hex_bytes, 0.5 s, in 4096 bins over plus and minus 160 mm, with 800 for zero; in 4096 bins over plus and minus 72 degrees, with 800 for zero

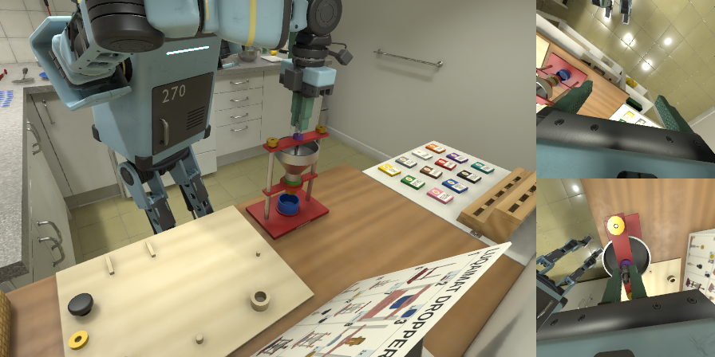R 84 226 564, 0 100 0, 60 1 -80, 15. L 106 139 889, 0 100 0, 49 0 87, 110. Base. Camera 488, 4 56 83, 100 -6 0

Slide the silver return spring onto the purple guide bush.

801801869800800800EC1800800800800800800000800800800
